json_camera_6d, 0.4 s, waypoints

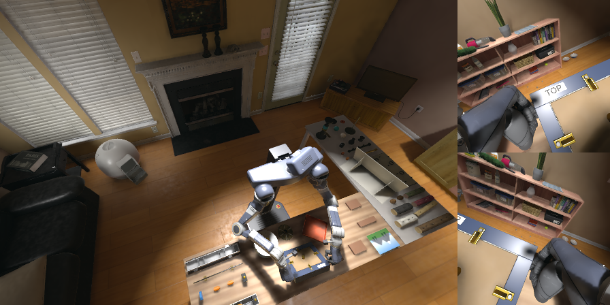R 407 801 1229, 34 50 79, 26 76 -60, 0, tips 21 44 80, 16 52 126, 6 43 75, -10 41 66, -22 39 60. L 664 734 1270, -27 66 70, -30 -75 59, 0, tips 21 -44 80, 17 -50 125, 6 -43 74, -10 -40 66, -22 -38 60. Base. Camera 1587, -3 -61 -79
{"right": {"position": [0.407, 0.801, 1.229], "rotation": [0.903, -0.410, -0.128, 0.261, 0.760, -0.595], "gripper": 0.000, "thumb": [0.021, 0.044, 0.080], "index": [0.016, 0.052, 0.126], "middle": [0.006, 0.043, 0.075], "ring": [-0.010, 0.041, 0.066], "little": [-0.022, 0.039, 0.060]}, "left": {"position": [0.664, 0.734, 1.270], "rotation": [-0.913, 0.054, -0.404, -0.303, -0.752, 0.585], "gripper": 0.000, "thumb": [0.021, -0.044, 0.080], "index": [0.017, -0.050, 0.125], "middle": [0.006, -0.043, 0.074], "ring": [-0.010, -0.040, 0.066], "little": [-0.022, -0.038, 0.060]}, "base": [0.000, 0.000, 0.000]}

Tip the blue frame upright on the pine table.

{"right": {"position": [0.412, 0.764, 1.218], "rotation": [0.883, -0.451, -0.129, 0.299, 0.753, -0.585], "gripper": 0.000, "thumb": [0.021, 0.044, 0.081], "index": [0.018, 0.042, 0.122], "middle": [0.006, 0.043, 0.074], "ring": [-0.010, 0.041, 0.066], "little": [-0.022, 0.039, 0.059]}, "left": {"position": [0.646, 0.699, 1.257], "rotation": [-0.909, 0.039, -0.414, -0.300, -0.751, 0.589], "gripper": 0.000, "thumb": [0.021, -0.044, 0.080], "index": [0.018, -0.044, 0.123], "middle": [0.006, -0.044, 0.075], "ring": [-0.010, -0.040, 0.066], "little": [-0.022, -0.038, 0.060]}, "base": [-0.001, 0.001, 0.000]}
